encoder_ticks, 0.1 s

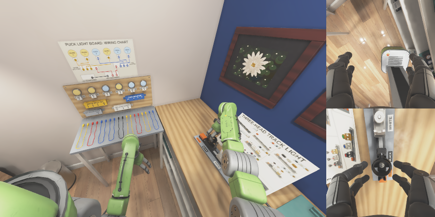R joints 4 43 27 33 133 129 9, 673 -237 154, 1 -1 -100, -52 85 -1, 58, tips 19 -37 147, 18 38 147, -18 37 147, -18 -37 147. L joints 8 -27 49 94 67 -156 148, 391 244 78, 0 0 -100, 0 -100 0, 126, tips 18 74 147, 18 -74 147, -18 -74 147, -18 74 147. Torso joints 775. Base. Camera 119 19 794, 77 17 -62, 22 -98 0
2090,2532,2359,2428,3565,3513,2145,58,19,-37,147,18,38,147,-18,37,147,-18,-37,147,2144,1744,2603,3118,2811,271,3738,126,18,74,147,18,-74,147,-18,-74,147,-18,74,147,775,0,0,2048

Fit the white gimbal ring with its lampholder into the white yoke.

2114,2458,2460,2449,3507,3600,2092,57,19,-37,146,18,37,146,-18,37,146,-18,-37,146,2143,1743,2603,3119,2811,270,3738,126,18,74,147,18,-74,147,-18,-74,147,-18,74,147,775,0,0,2048
